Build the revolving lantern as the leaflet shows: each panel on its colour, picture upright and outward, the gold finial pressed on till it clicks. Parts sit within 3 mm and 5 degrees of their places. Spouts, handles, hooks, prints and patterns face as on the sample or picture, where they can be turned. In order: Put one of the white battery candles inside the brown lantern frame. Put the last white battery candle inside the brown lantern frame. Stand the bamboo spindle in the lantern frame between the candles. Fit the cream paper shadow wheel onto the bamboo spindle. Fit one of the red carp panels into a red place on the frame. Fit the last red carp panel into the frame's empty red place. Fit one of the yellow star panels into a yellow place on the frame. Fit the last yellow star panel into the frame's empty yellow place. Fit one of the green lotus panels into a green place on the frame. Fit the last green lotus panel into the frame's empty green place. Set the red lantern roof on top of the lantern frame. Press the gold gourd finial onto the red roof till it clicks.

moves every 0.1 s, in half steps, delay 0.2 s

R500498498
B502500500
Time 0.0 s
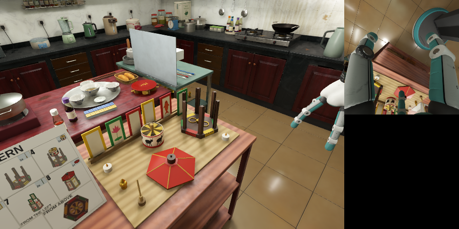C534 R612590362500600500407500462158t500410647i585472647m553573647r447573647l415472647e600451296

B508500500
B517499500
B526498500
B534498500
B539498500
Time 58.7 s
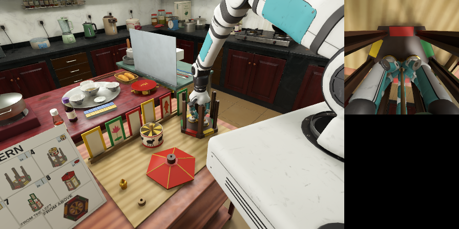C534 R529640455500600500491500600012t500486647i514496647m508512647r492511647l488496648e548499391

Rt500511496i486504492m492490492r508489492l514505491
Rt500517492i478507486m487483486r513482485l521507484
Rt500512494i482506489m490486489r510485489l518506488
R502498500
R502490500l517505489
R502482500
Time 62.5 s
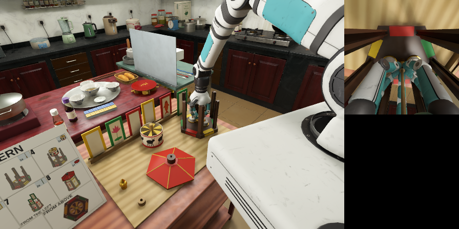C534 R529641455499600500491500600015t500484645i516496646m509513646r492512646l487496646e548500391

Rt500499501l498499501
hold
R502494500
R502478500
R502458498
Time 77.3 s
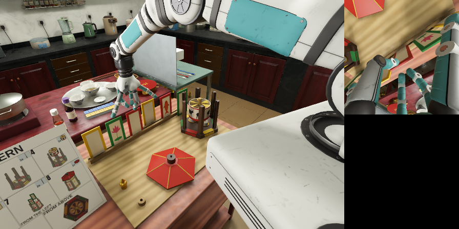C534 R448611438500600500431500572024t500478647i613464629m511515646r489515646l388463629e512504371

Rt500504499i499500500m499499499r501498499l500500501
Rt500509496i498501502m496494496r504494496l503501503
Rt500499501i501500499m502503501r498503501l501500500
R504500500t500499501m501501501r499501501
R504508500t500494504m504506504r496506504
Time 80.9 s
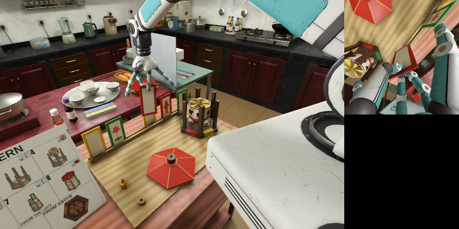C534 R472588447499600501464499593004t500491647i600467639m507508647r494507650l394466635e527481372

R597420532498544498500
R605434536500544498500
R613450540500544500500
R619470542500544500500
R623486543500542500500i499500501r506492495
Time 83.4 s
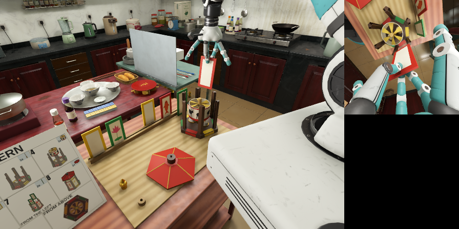C534 R539572472500600500552500586003t500490647i599468640m507508647r494507650l394466635e558473378

R500512498504494490500
R502510498504496492500
R502510498
R502510498
R502512498
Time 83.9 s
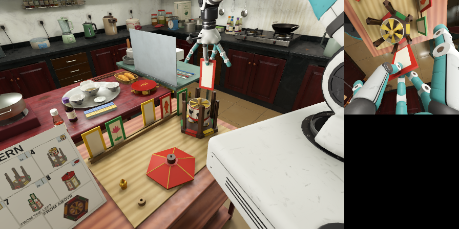C534 R539575472507600503547495588004t500490648i599468640m507508647r494507650l394466635e556473378

R502510498
R502504498
R502500498
hold
hold
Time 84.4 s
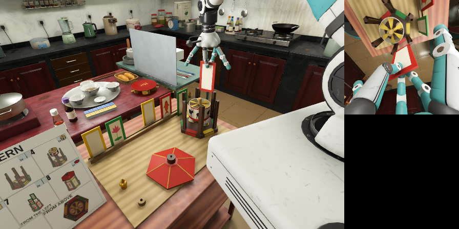C534 R539577472507600503547494588004t500490648i599468640m507508647r494507650l394466635e556474379

R502510498
R502524498
R502532498
R502536498
R502548498
R502562498
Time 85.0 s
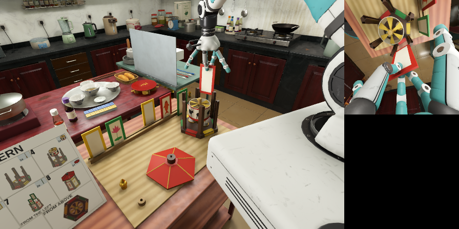C534 R539583472507600503547495588004t500490648i599468640m507508647r494507650l394466635e555477381

R502574498
R502578498
R500578498
R500572498
R502558498
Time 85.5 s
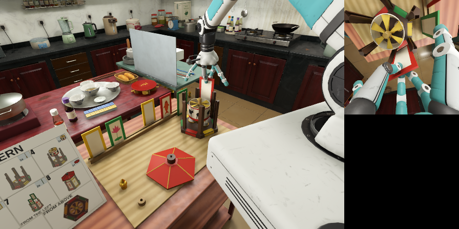C534 R539602472507600502547495588004t500490648i599468640m507508647r494507650l394466635e554486387

R502542498
R502528498
R500516498
R500508498
hold
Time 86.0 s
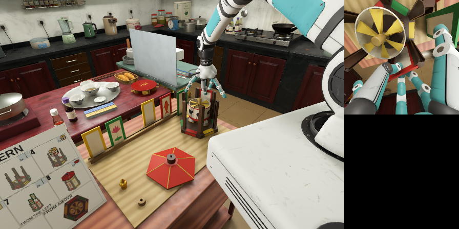C534 R539615472507600503547494588004t500490648i599468640m507508647r494507650l394466635e554493390

hold
Rt500503498m497498498r505494496
R502500498t500501500m499499500r502498499
Rt500499500m500501500r500500499
R502498498r499501498
R502496498t500499499m501501499r499501498
Rt500499500r499501499
Rt500497500m502502500r498503499
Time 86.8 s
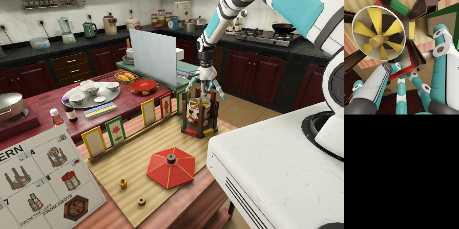C534 R539616472507600503547494588006t500489648i599468640m507509647r493508649l394466635e553493390

Rt500494500i504499497m503505500r496506499l498499498
Rt500492499i509497494m504507500r495508498l496498496
Rt500495499i510497492m503505500r496506499l495498495
Ri509497493m501503500r498503499l495498495
R502488498
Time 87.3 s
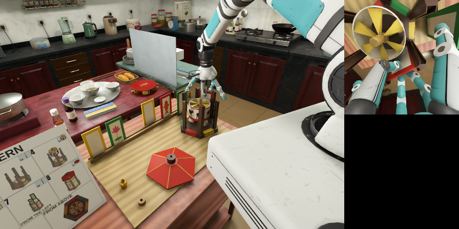C534 R539616472507600503547494588019t500482647i605466636m511514647r490513647l392465634e554493390

R502470498l497499498
R494452498500496500500i503499497
R482440496500488498500
R458446499500472498500
R430466499500454496500i503499497
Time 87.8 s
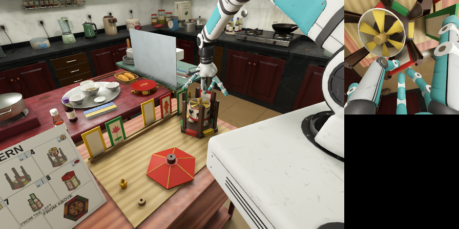C534 R538608472507600503545494589022t500481647i611464631m511516647r488515646l387463629e553488387

R408484502500442494500
R402492500500438492500
R402492500500438492500
R404492500500438490500
R404498500500436490500
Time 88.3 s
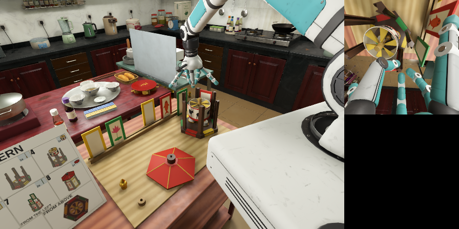C534 R517602473510599507499493600022t500481647i612464630m511516647r488515646l387463629e541491385

R406510500500436490500
R414522500498440490500
R424532500498446490500
R444534499500458494500
R468532499500476496500
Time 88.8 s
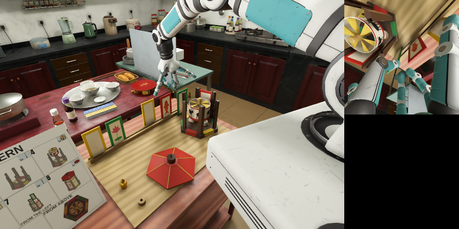C534 R491605473515598512444498583022t500481647i612464630m511516647r488515646l387463629e528505384

R490522498500490498500
R500510500
hold
R504498498
hold
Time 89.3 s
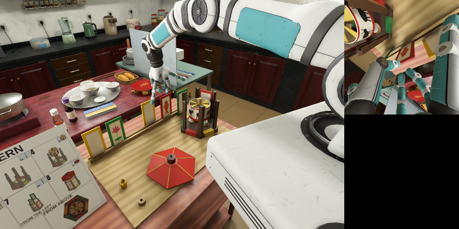C534 R484611473516598514431500572022t500481647i612464630m511516647r488515646l387463629e525512384

R504504498
R504514498
R506524498
R506530500
R504530500
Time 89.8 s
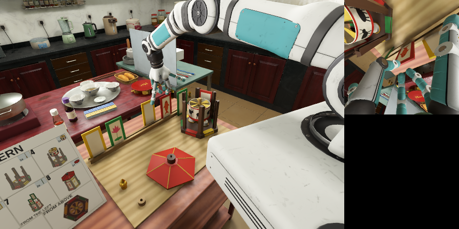C534 R485613473515598514431500573022t500481647i612464630m511516647r488515646l387463629e525513384

R504524500
R504516498
R504506498
hold
hold
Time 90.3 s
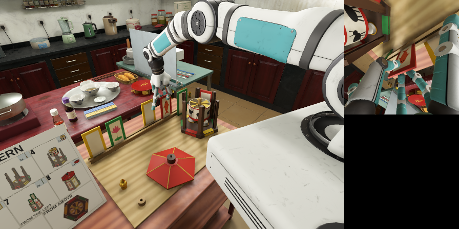C534 R485620474515598514431500573022t500481647i612464630m511516647r488515646l387463629e525518385

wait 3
R504496498
hold
hold
R504498498
hold
Rt500502500i501500499m499498500r501499500
Rt500505500m497496500r503497500
Rm497496500
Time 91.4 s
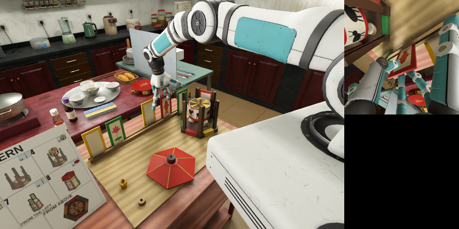C534 R485620473515598514431500573022t500481647i612464630m511516647r488515646l387463629e525518385

R504500498t500505500m497495500r503496500
Rt500505500m497495500r503496500
R504500498t500505500m497495500r503496500
R502500498t500505500m496495500r503496500
Rt500505500m495494501r503496500
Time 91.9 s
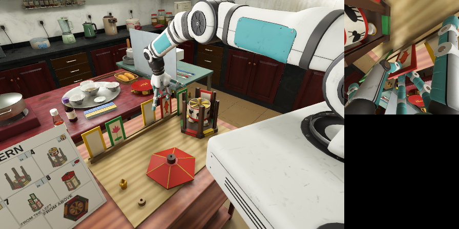C534 R485621473515598514431500573009t500488647i611464631m507510647r492511647l387463629e525518385

Rt500500499m499499499r504495500
Rt500502499m497496497r504496500
Rt500506496i500500499m495493494r504496496l503501502
R504496498t500507497i498500502m495494496l505502504
R504480498i497501503l506502505
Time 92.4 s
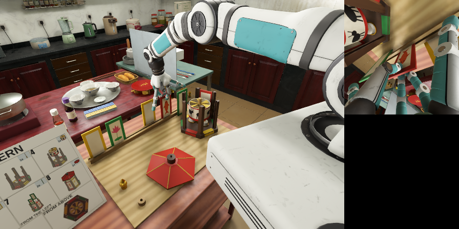C534 R485621473515598514431500573005t500490647i611464631m507508648r493508649l387463629e525518385

R504460498i498501502l505502504
R504438496500504502500i498501502l505502504
R508420494500514502500i498501502l505502504
R514400490498532504500
R518388484498548504500l504501503
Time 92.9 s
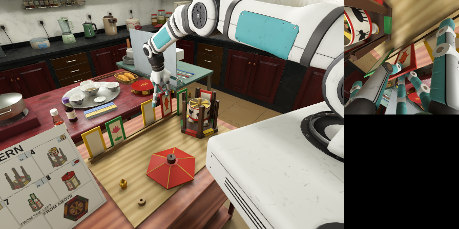C534 R486612473515598514433500574004t500491647i607465635m506508648r493508647l395466635e526508384

R522380480498556504500
R522378478496558504500
R522378478496558502500
R524382478498558500500
R531392469498560500500
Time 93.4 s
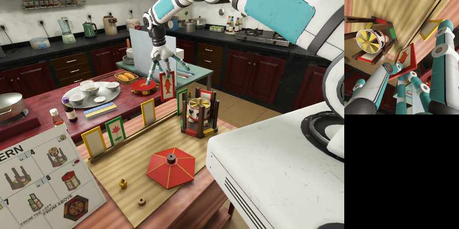C534 R490581468516599505474499596004t500491647i606466635m506508648r493508647l399467638e531491380

R543410455498562500500
R561440439498562496500
R572470424496560494500
R578502416496550496500
R578526418498538496500
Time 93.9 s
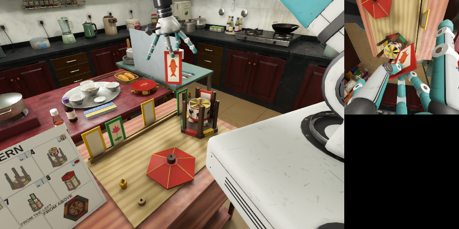C534 R501558456517598495530500595004t500491647i606466635m506508648r493508647l399467639e539471371

R567544431500522498500
R551552447
R531548469
R514536488
R504520496
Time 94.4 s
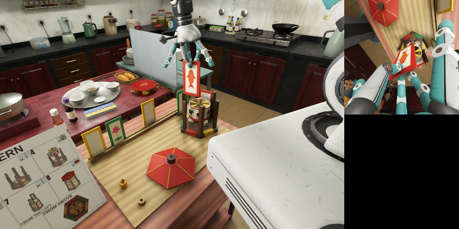C534 R518568438517598490552500585004t500491647i606466635m506508648r493508647l399467639e547460363

hold
hold
hold
R502504500500502502500
R502510500502506502500
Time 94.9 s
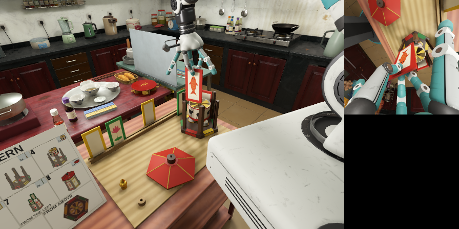C534 R518572437517598490552500586004t500491647i606466635m506508648r493508647l399467639e546461363

R504512500502504502500
R504510498502502502500
R502508498
R502508498t500504498m495493496l501501501
R504510498
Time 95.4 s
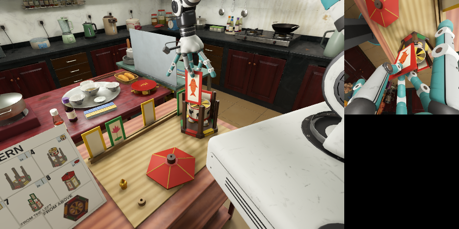C534 R518575438515598490554500584004t500491647i606466635m506508648r493508647l399467639e546461364

R504508498
R504504500
hold
hold
R502498498
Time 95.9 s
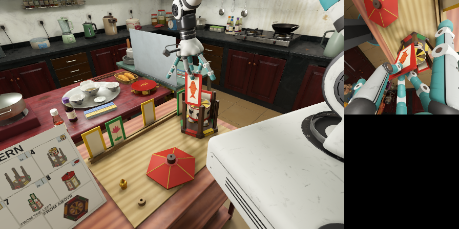C534 R518577438515598490554500584004t500491647i606466635m506507648r493508647l400468639e546462365

R502500498
R502510498
R504522498
R504532498
R502536498
R502548500
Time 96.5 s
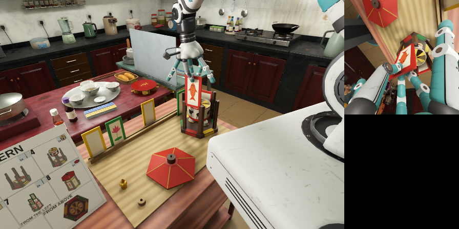C534 R518582437515598490554500584004t500491647i606466635m506507648r493508647l400468639e545464366

R502562498
R504572498
R504578498
R502578498
R502574498
